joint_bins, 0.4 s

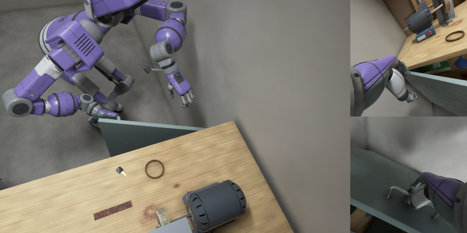R joints -10 60 -21 133 -79 -60 32, 356 -320 635, 70 -68 -20, 69 72 -1, 0, tips 14 45 122, 21 51 124, 5 49 123, -12 47 121. L joints 141 2 -84 85 -121 77 -114, 592 -167 909, 16 -5 -99, -92 34 -17, 56, tips 15 -11 124, 21 -82 125, 4 -82 125, -13 -82 122. Torso joints 206. Camera 693 -691 1712, -9 49 -87, 90 41 13

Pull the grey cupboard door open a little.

142 102 102 134 117 130 99 0 125 102 140 129 146 135 127 142 131 127 137 129 128 128 128 128 128 128 128 147 128 128 128 128 128 128 128 128 128 128 128 128 128
